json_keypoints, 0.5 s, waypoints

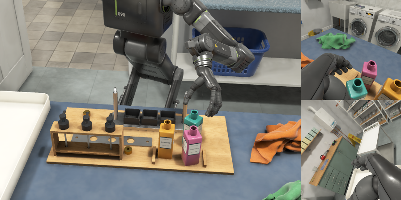R 497 -186 537, 83 53 -18, 50 -85 -17, 96, tips 15 -12 123, 21 106 124, 4 106 125, -13 107 122, -28 104 102. L 494 451 167, 61 -20 -76, -32 -95 0, 76, tips 15 -1 125, 21 -92 126, 4 -92 125, -12 -93 122, -28 -94 107. Base. Camera 1506 694 933, -75 -31 -59, -40 92 3
{"right": {"points": [397.0, -249.5, 557.9, 467.8, -137.1, 546.3, 525.9, -235.6, 526.9], "thumb": [14.9, -12.0, 123.1], "index": [21.1, 105.6, 124.2], "middle": [3.9, 106.3, 125.3], "ring": [-12.6, 106.7, 121.6], "little": [-28.2, 104.4, 102.2]}, "left": {"points": [420.7, 475.5, 259.0, 478.9, 405.4, 167.3, 509.6, 496.3, 167.5], "thumb": [15.1, -1.1, 124.7], "index": [21.0, -92.1, 125.7], "middle": [4.1, -91.9, 125.3], "ring": [-12.4, -93.0, 121.6], "little": [-27.9, -94.2, 107.4]}, "base": [0.0, 0.0, 0.000]}

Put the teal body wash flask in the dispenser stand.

{"right": {"points": [397.0, -249.7, 557.9, 467.7, -137.4, 546.5, 525.8, -235.8, 526.9]}, "left": {"points": [435.0, 473.0, 209.1, 498.4, 418.7, 117.3, 518.4, 477.9, 117.4], "thumb": [15.2, -17.9, 124.8], "index": [21.0, -72.7, 125.8], "middle": [4.1, -71.3, 125.3], "ring": [-12.4, -72.3, 121.6], "little": [-27.7, -73.5, 109.7]}, "base": [-0.1, 0.3, -0.001]}
